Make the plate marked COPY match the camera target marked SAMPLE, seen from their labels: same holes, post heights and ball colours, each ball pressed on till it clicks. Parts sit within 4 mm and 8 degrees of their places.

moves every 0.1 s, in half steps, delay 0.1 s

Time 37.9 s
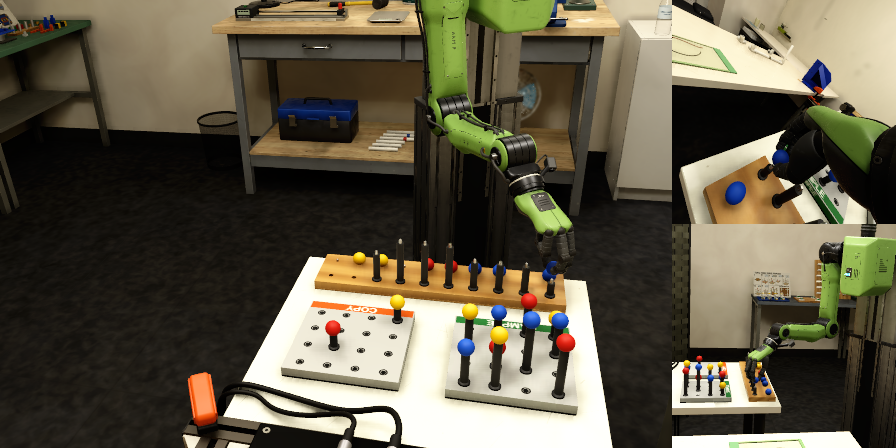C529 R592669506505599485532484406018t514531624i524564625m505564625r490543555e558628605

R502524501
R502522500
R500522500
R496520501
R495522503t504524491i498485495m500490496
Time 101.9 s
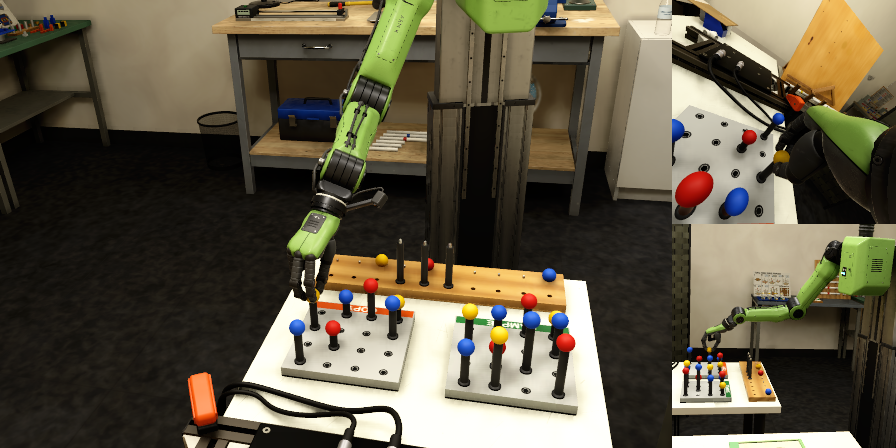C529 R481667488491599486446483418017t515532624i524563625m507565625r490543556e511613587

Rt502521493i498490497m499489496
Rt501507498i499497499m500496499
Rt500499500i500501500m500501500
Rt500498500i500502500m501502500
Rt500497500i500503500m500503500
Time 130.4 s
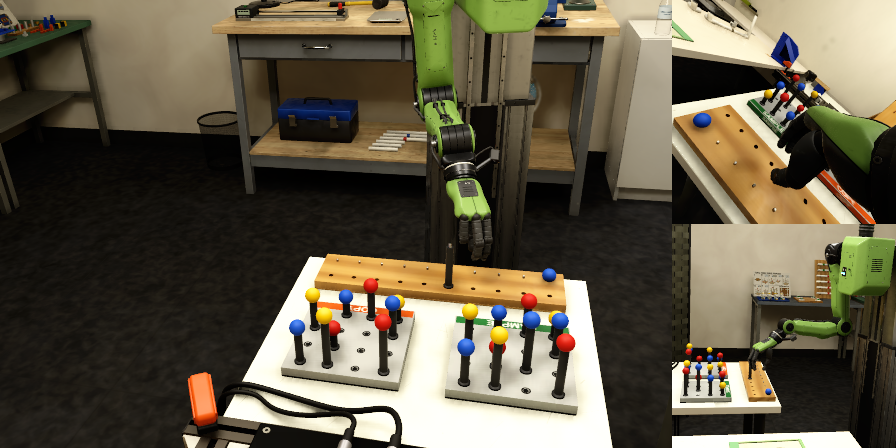C529 R559670522501599484508484402032t515523624i524570625m507570625r490540566e555627627

hold
hold
B500500504
B500500517
B500500535
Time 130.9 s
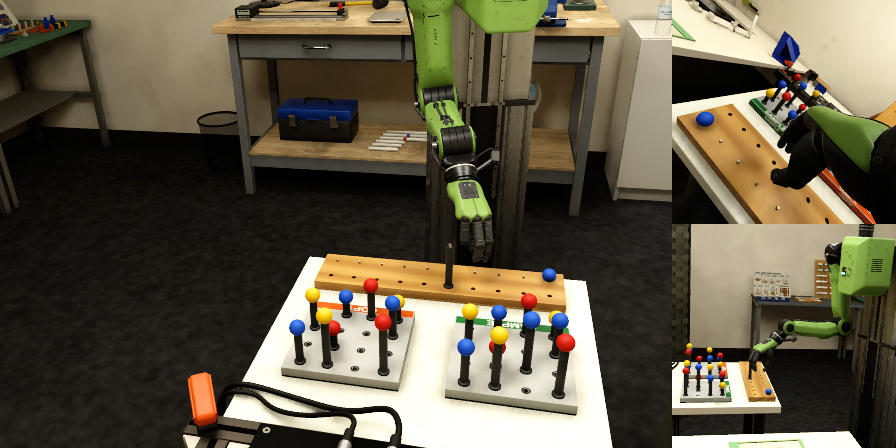C529 R560670523501599485508485402032t515523624i524570625m507570625r490540566e555627627

R502500499 B500500551
R504500498 B500500562
B500500565
B500500562
B500500552
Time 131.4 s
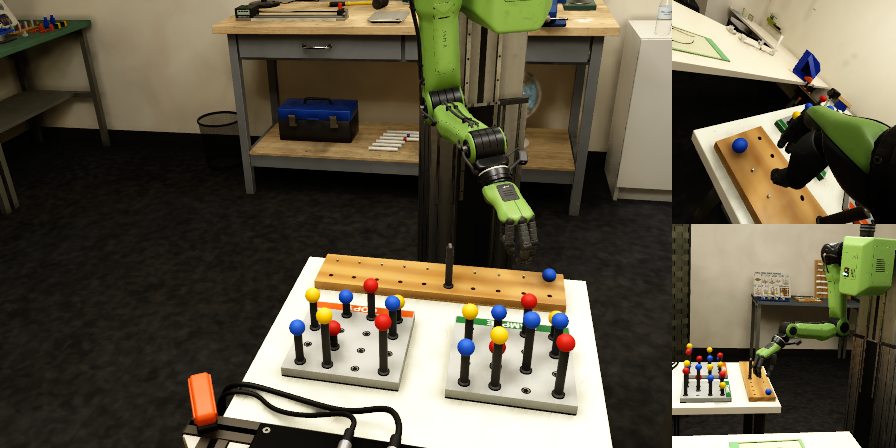C529 R582670519504599485526485405032t515523624i524570625m507570625r490540566e558627620

B500500538
B500500520
R498500500
hold
hold
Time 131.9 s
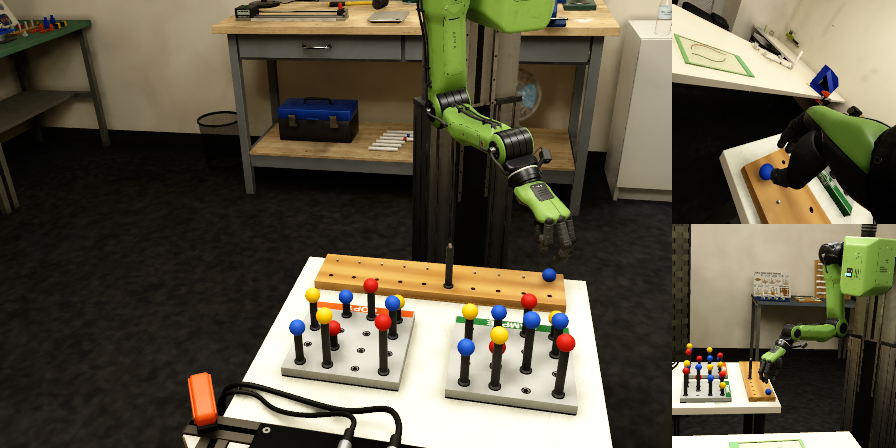C529 R596670519506599486537485408032t515523624i524570625m507570625r490540566e559627617

hold
hold
R500524502
R500548502
R500556502
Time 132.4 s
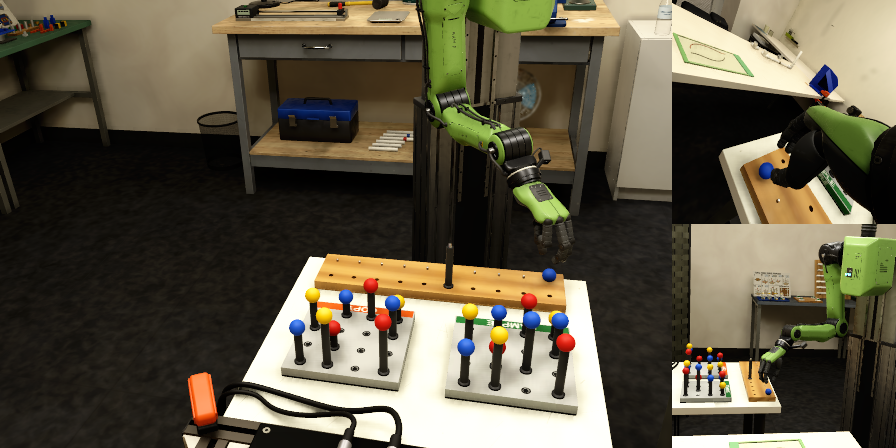C529 R595672519506599486537484408032t515523624i524570625m507570625r490540566e559627617

R500546500
R500528500
hold
R500500500500500500500
hold
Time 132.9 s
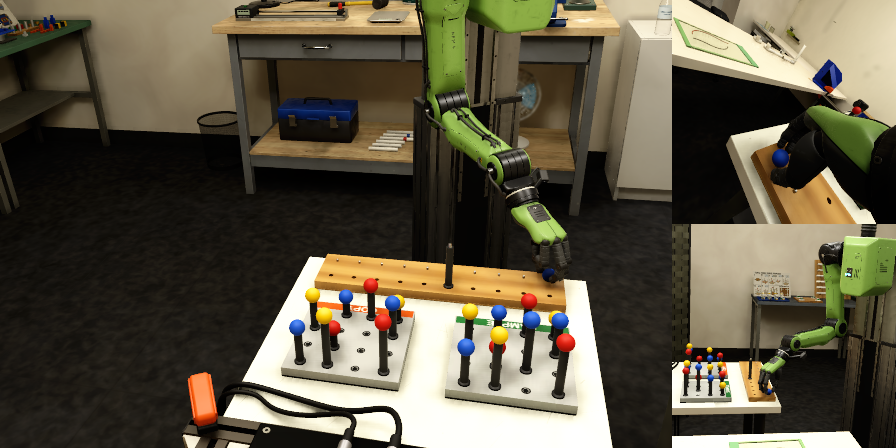C529 R595682519505599486536485408032t515523624i524570625m507570625r490540566e559627616

hold
hold
R502500500
R502498498
hold
R500500500
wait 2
Rt500508500i500495500m500495500
Rt500510500
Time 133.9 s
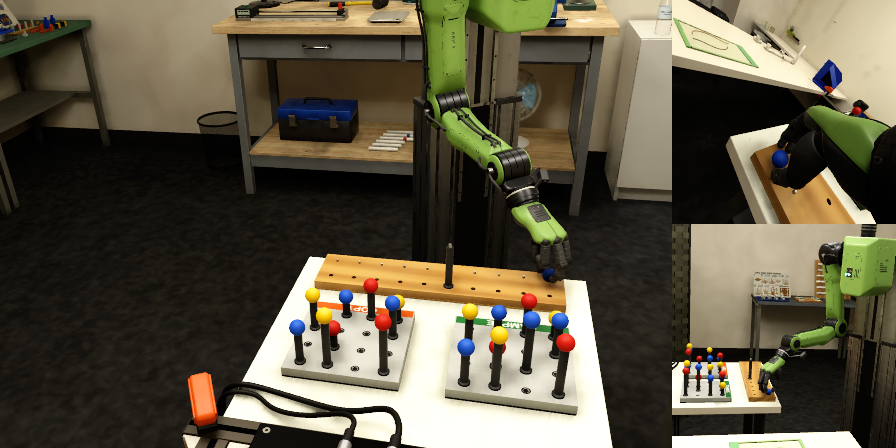C529 R595682519505599486536485408032t515523624i524570625m507570625r490540566e559627616

Rt500504500i500495500m500495500
Rt500504500i500495500m500495500
Rt500505499i500496499m500497499
Rt502521493i499491497m499491496r500500498
R500500500t504533485i498485494m499486493r500500497
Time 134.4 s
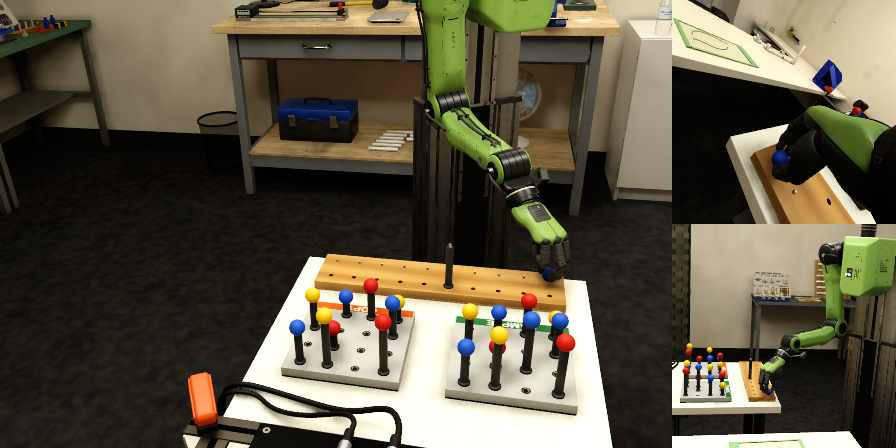C529 R595682519505599486536485408021t515529625i524565626m507565626r490540566e559627616

Rt504536483i497483494m499484492
R500492500i497481493m499483492r500500497
R500480500r500500497
R485468499500504500500
R459464499500508500500t503532485r500500497
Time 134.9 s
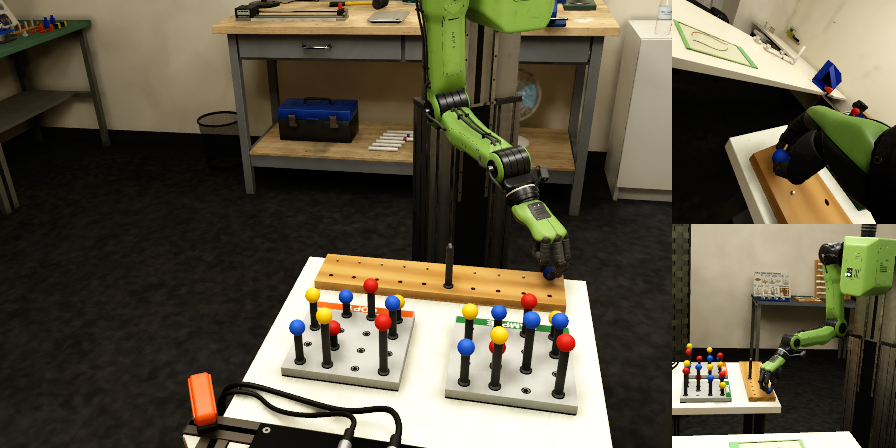C529 R595680519506599486536485408016t516533623i524565625m505564625r490541561e559627616

R431458500500514500500
R414454500500518500500t503530487i497482494m500484493r500501497
R407448497500520500500i497483494
R405448498500522500500t502529487m500485493r500501498
R403446498500522500500t502528488r500501499
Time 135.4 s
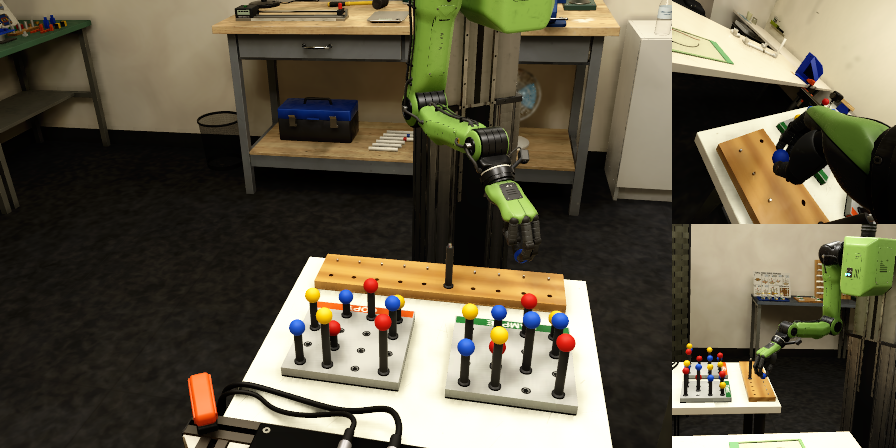C529 R578668519504599485524484404016t516533624i524565625m505564625r490541557e544627618

R403448498500524502500i498484494
R407450495500524502500
R411454496500524500500
R426470497500522500500t502527489m500486494r500501499
R444488498500514502500
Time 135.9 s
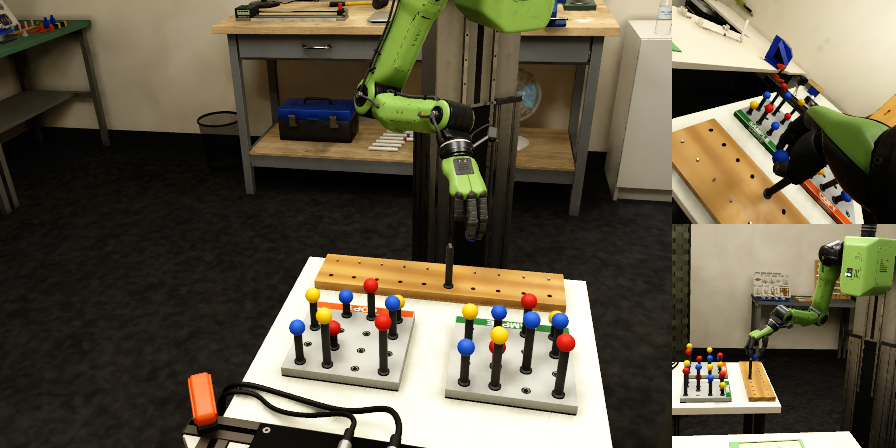C529 R554655518501599484503484401016t516533624i524564625m505564625r490542556e516619614

R467502497500508502500
hold
R498500498
hold
hold
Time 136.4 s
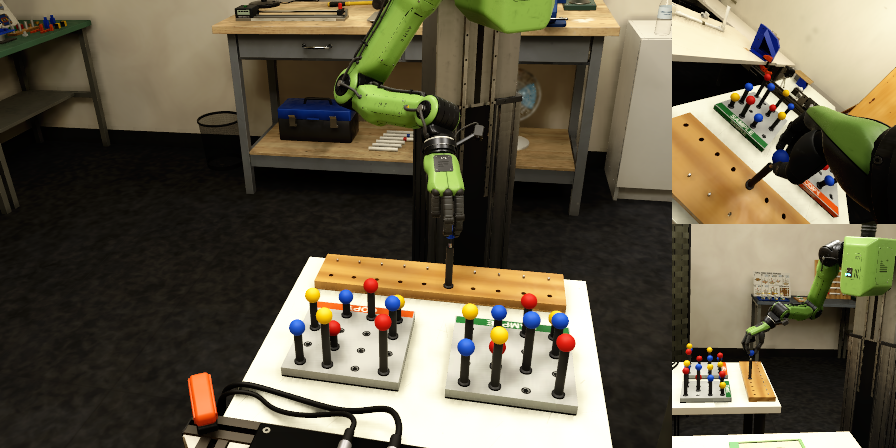C529 R546654518499599485496485401017t515532624i524564625m506564625r490543555e507614613

R500508500500498500500t501528488
R502518500500496500500
R502524500500496500500
R500524500500496500500
R498522500
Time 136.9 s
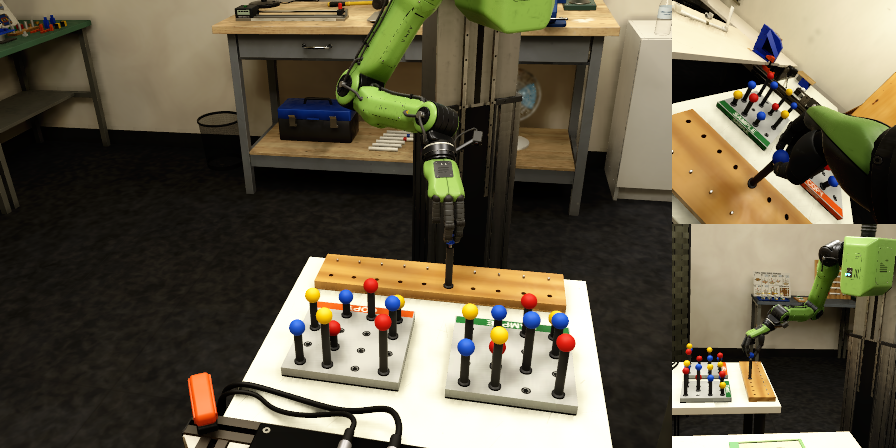C529 R546658518500599485498485401017t515532624i524564625m506564625r490543555e508614613

R498520500500498500500
R497520503500498500500t502529488i497484495m500485494
R495526503
R494526501t503530487i497483494m500484493
Rt504531486i498483494
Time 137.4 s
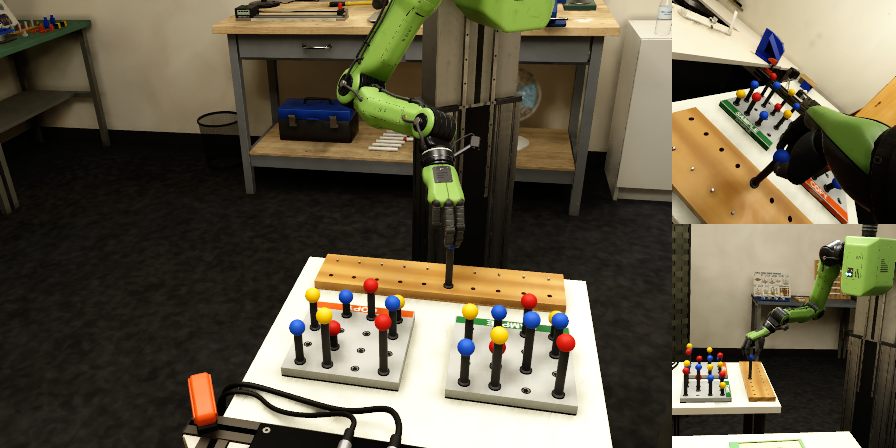C529 R546660518501598482501482402017t515533624i523565625m506564625r490543555e508614614

hold
Rt504532485i498482494
R494520501t504533484m499483492
R496506501504504501500
R498488500504506501500
R500468498502508502500i497481493
R501452494500510500500
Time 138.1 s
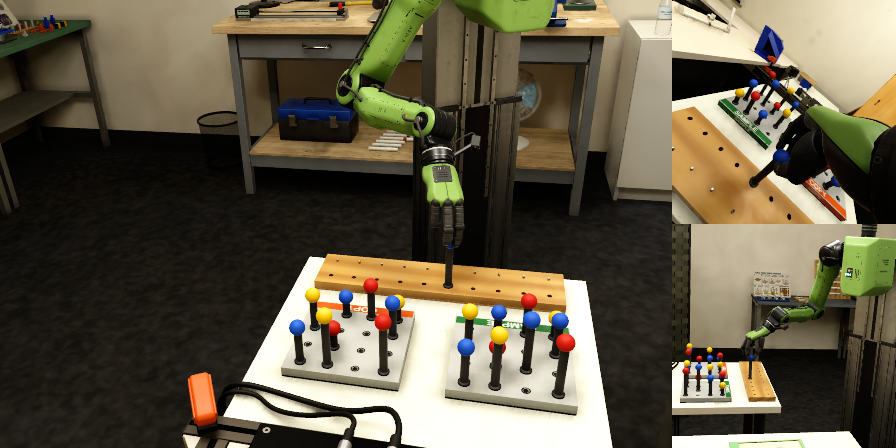C529 R546659518500599484499484401016t515533623i524565625m505564625r490543555e508615614

R487462470500516500500t504532485i497482493m501484493
R472482436500522500500
R463494414500524502500t504531486i498482494
R460494406500524502500
R458492407500524500500
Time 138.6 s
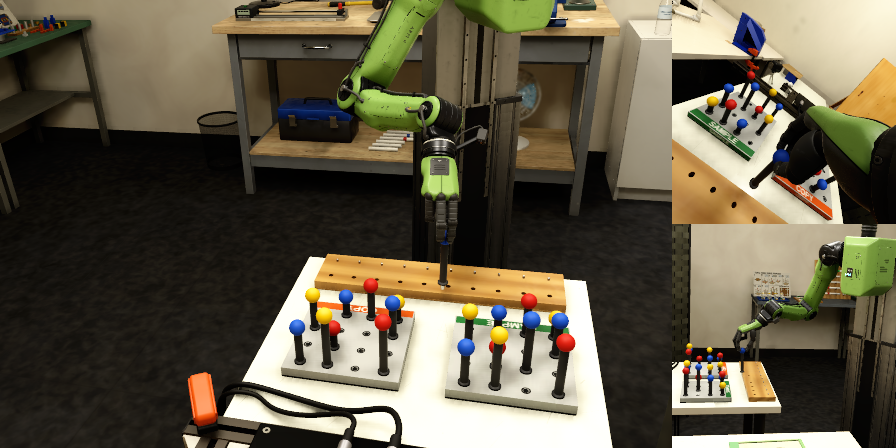C529 R541652507497599485484485403016t515533623i523565625m506564625r490543555e509615602

R456490409500524500500t503529487i497484494
R456490407500520500500m499485494
R456492407498518500500t503528488i497485495
R453492414498516500500
R450490427498514502500
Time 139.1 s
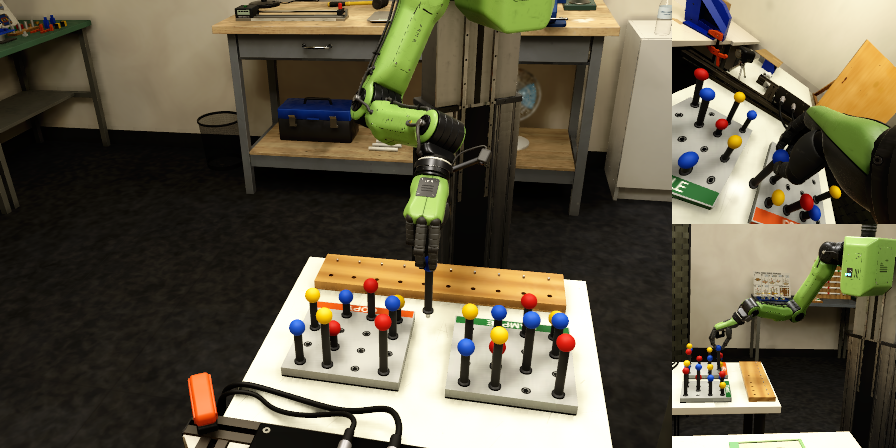C529 R530650482495599486464485408016t515533623i524565625m505564625r490543555e516615581

R437490452498518502500
R421492476498524500500
R410494492498528500500t502527489m501486494
R410494501500528502500
R425494504500524502500
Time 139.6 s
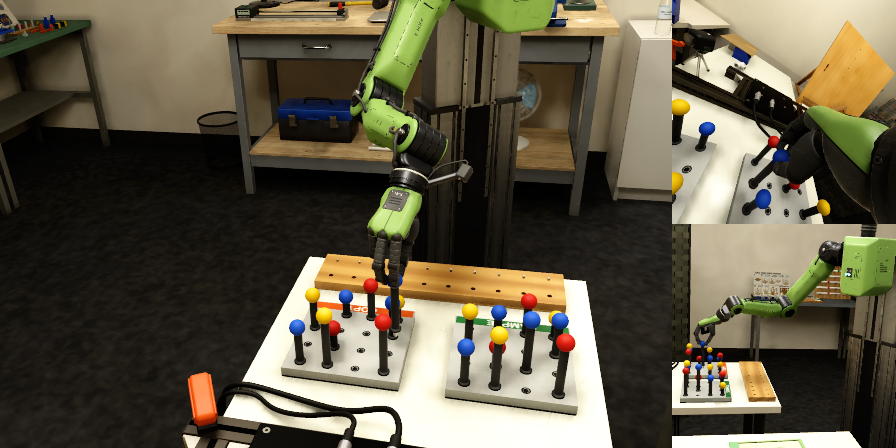C529 R513649471492599487448485416017t515533624i523565625m505564625r490543555e514609571

R447496503500518500500
R472496502500510500500i498486495m499487494
hold
R498498500
hold
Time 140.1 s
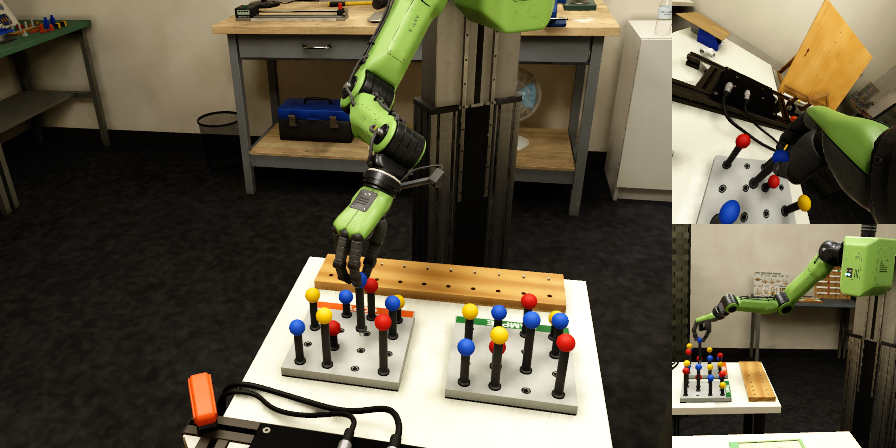C529 R501648471490599488437485424017t515532624i524565625m505564625r490543555e510606570

R498502500t502529487i498485495m500486494
R497512497500498500500
R497522495500494500500
R499528494500492500500
R500530498500494500500
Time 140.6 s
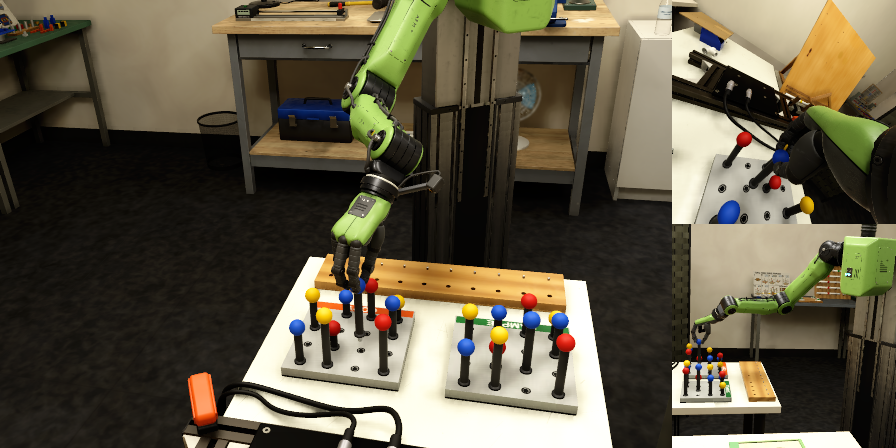C529 R500651470490599488439484423016t515533624i524564625m505564625r490543555e511606569

R500528500500494500500
R500524502498494500500
R501522504498494500500
R503520505500496500500
R503512505
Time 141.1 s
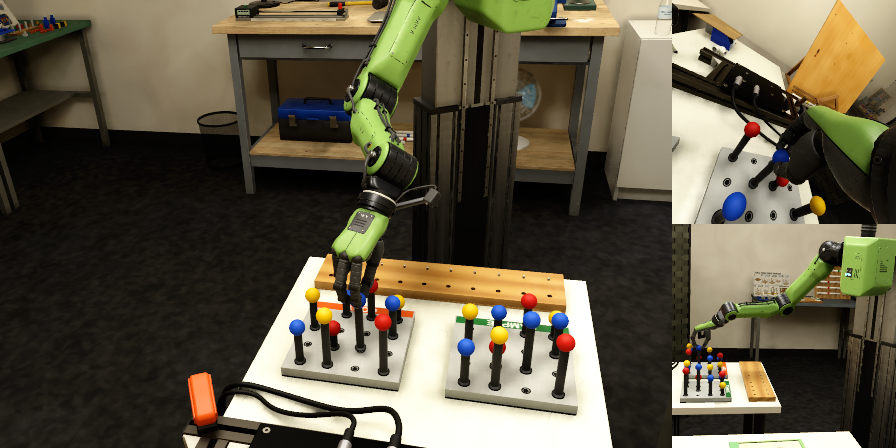C529 R500658470491599487443484419016t515533624i524564625m505564625r490543555e512607570

hold
R500502502500500500500
hold
Rt502523491i498488496m500489495
Rt500508498i499496499m500496499
Rt500499500i500501500m500501500
Rt500498500i500502500m500502500
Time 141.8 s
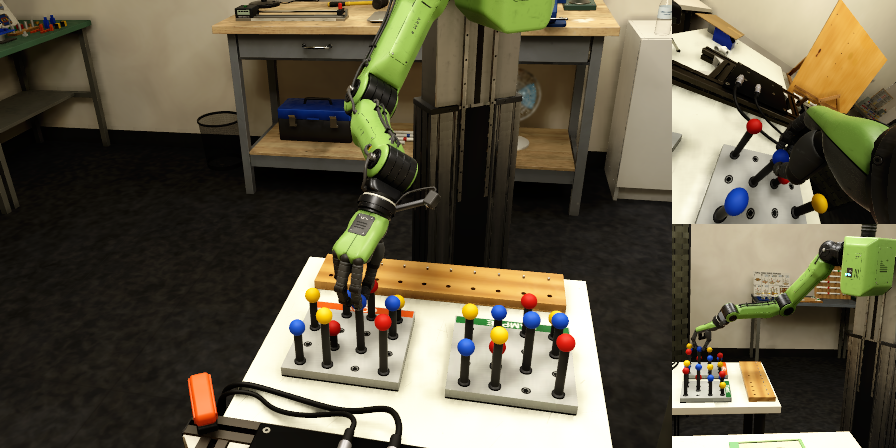C529 R501659471491599487443484419018t515532624i524565625m505565625r490543555e512608571

Rt500497500i500503500m500503500
Rt500497500i500504500m500504500
Rt500493500i500505500m500506500r500498504
Ri500503500m501503500r500499505
Ri500501500r500499505
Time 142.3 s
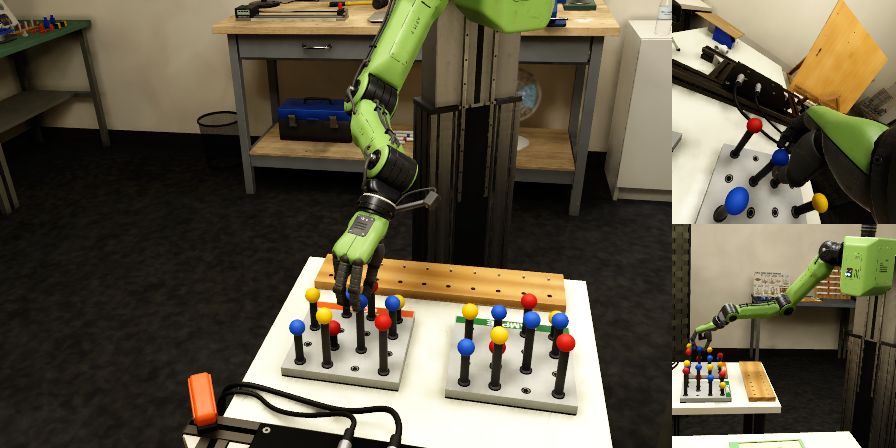C529 R501659471491599487443484419030t515526624i524571625m505571625r490542557e512608571

Ri500499500r500499506
R500498500r500499505
R500484500500504500500r500499504
R501468504500508500500
R507456521500510500500
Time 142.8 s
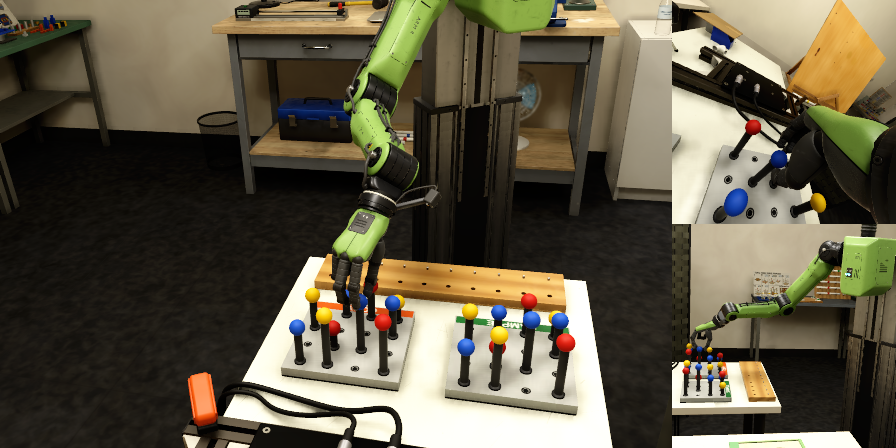C529 R501657471491599487442484420032t515523624i524570625m506571625r490541565e512608571

R512452545500512500500r500500501
R519452572500516500500
R524456593500518500500
R528462604502518500500
R528464604502516500500
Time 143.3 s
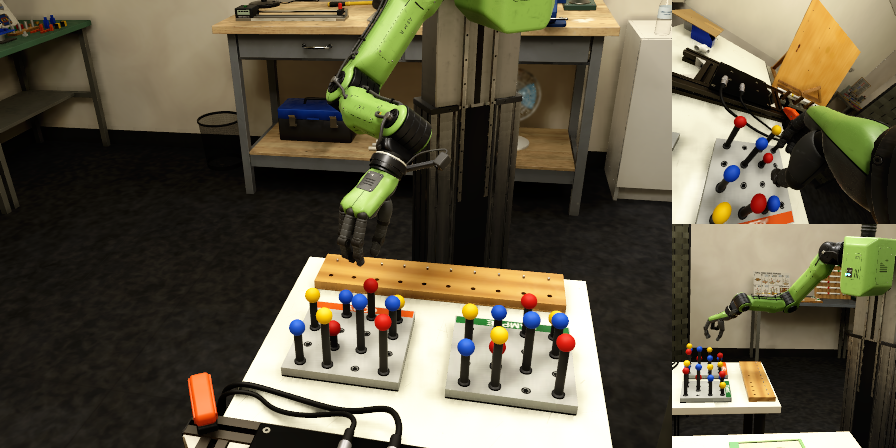C529 R505645488489599488432484429032t515523624i524570625m506571625r490541566e503606580

R528464602502516500500
R527466597502516500500
R523472579502514500500
R518482555502508500500
R511492530502504500500
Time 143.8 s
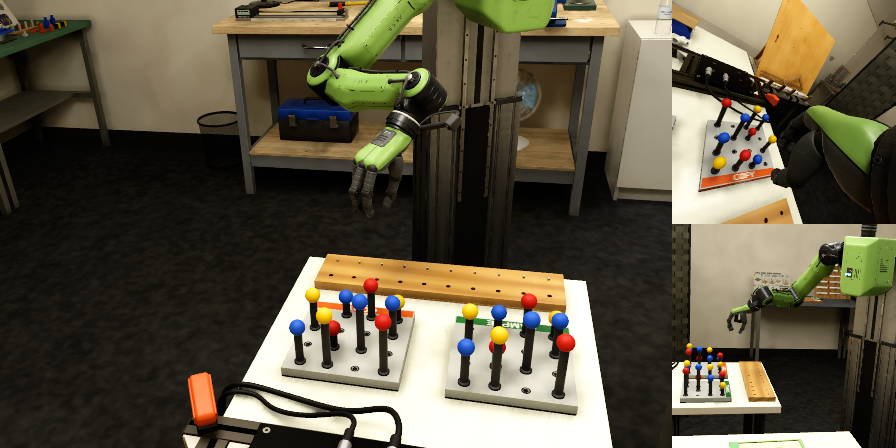C529 R511636512488599490423484438032t515523624i524570625m506571625r490541566e493601592

hold
hold
hold
hold
hold
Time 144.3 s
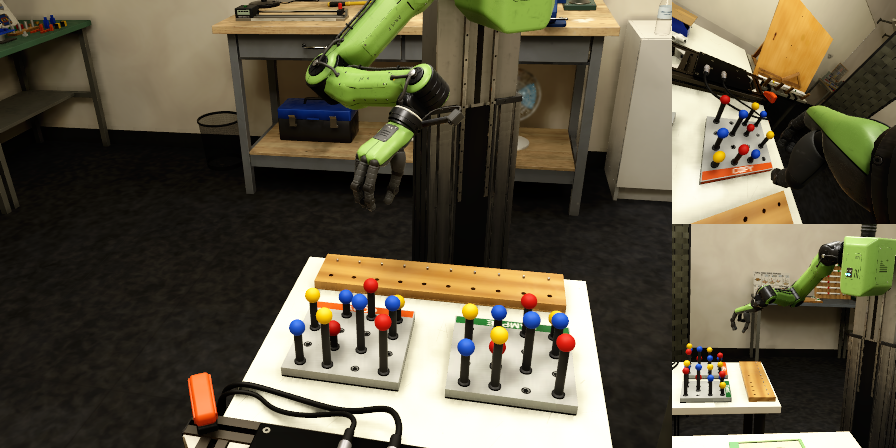C529 R512636514488599490422484439032t515523624i524570625m506571625r490541566e493601594

hold
hold
hold
hold
hold
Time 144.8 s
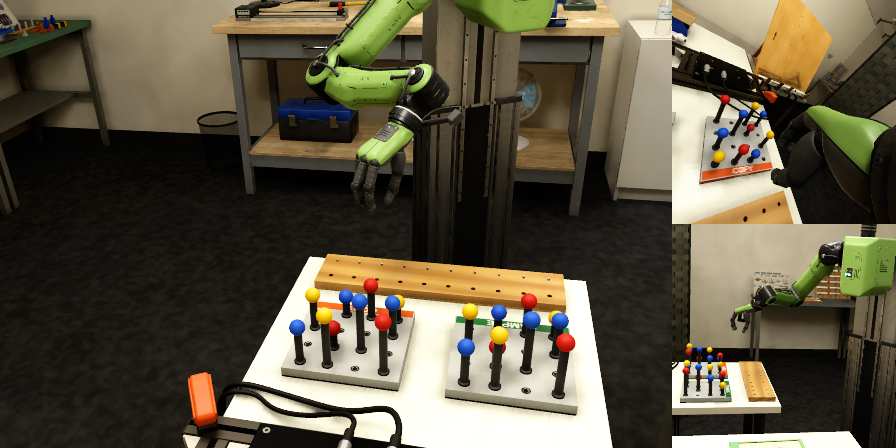C529 R512636514488599490422484439032t515523624i524570625m506571625r490541566e493601594

done
